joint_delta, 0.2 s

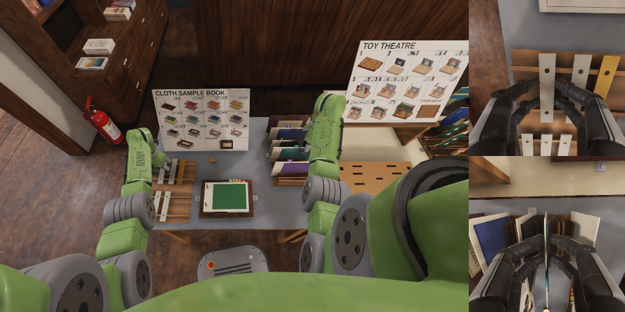R joints 26 -5 61 43 138 123 -59, 490 -393 930, 0 0 -100, -99 16 0, 4, tips 18 -10 146, 18 10 147, -18 10 147, -18 -10 146. L joints 6 8 42 31 150 97 -136, 551 251 819, 0 0 -100, -17 -99 0, 22, tips 18 19 147, 18 -19 147, -18 -18 147, -18 20 147. Torso joints 817. Base. Head -10 60. Camera 100 -12 1647, 49 -9 -87, -17 -98 0

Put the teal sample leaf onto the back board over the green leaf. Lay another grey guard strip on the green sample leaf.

R500499501500500500500496t500499500i500495500m500499500r500503500 L499500500500500500501485t500495498i500508497m500508497r500492497 B500500500
